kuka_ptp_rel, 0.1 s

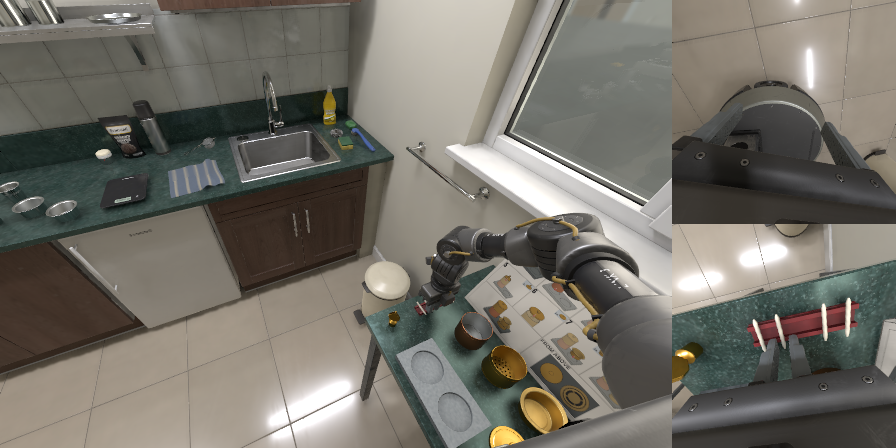R joints 66 39 -112 64 -50 -1 -72, 502 -417 826, -4 -1 -100, 18 -98 0, 16. L joints -17 10 -28 25 1 1 -73, 14 312 523, 11 -2 -99, 97 -21 11, 110. Torso joints 923. Base. Camera 131 -18 1623, 71 -16 -69, -22 -98 0

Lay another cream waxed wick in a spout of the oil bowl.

R: PTP_REL {A1 -0.23, A2 -0.17, A3 -0.02, A4 -0.38, A5 0.20, A6 0.10, A7 -0.12}
L: PTP_REL {A1 -0.07, A2 0.03, A3 0.01, A4 0.19, A5 0.03, A6 -0.12, A7 0.00}
